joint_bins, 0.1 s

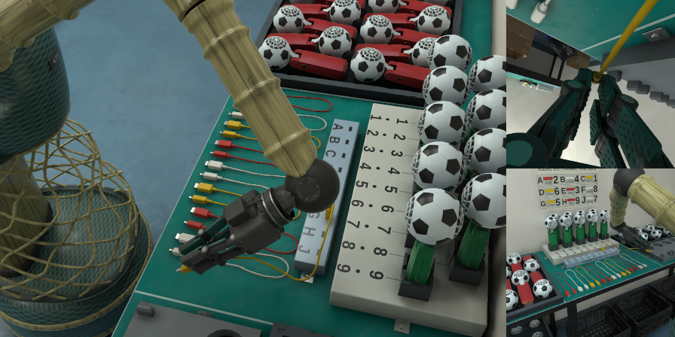R joints 123 -6 -37 87 -9 -88 -44, 619 -531 96, -82 -27 -51, 30 -95 3, 11. Torso joints 518. Camera 799 -1071 889, -9 68 -73, 100 8 -5

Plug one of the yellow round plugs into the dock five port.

137 128 128 127 133 129 129 13 128
